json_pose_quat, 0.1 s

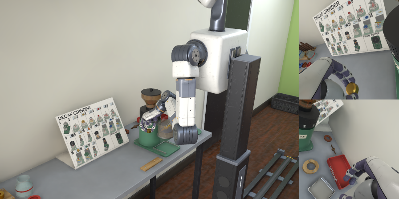R 437 -371 291, 0 0 -100, 82 57 0, 26, tips 15 26 124, 24 67 125, 7 67 125, -10 40 66, -21 39 60. L 342 121 184, 0 0 -100, -80 -60 0, 19, tips 15 -29 124, 24 -63 125, 6 -63 125, -10 -43 56, -22 -41 51. Base. Camera -642 1353 961, 58 -73 -36, -77 -63 3
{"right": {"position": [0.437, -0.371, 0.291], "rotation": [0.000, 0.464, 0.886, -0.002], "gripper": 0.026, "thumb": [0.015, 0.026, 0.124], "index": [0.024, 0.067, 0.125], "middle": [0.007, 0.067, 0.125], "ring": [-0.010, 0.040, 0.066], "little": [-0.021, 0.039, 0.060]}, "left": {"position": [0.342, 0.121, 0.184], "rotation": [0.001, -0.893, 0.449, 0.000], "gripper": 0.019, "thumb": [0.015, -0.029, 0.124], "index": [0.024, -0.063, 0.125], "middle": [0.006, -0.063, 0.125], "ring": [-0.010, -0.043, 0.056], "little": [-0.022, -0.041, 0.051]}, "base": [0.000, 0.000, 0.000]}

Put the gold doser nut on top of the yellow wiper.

{"right": {"gripper": 0.027, "little": [-0.022, 0.039, 0.059]}, "left": {"position": [0.339, 0.055, 0.207], "rotation": [-0.003, -0.870, 0.493, -0.002], "gripper": 0.004, "thumb": [0.017, -0.046, 0.119], "index": [0.022, -0.054, 0.123], "middle": [0.006, -0.056, 0.122], "ring": [-0.010, -0.044, 0.055], "little": [-0.021, -0.041, 0.052]}}
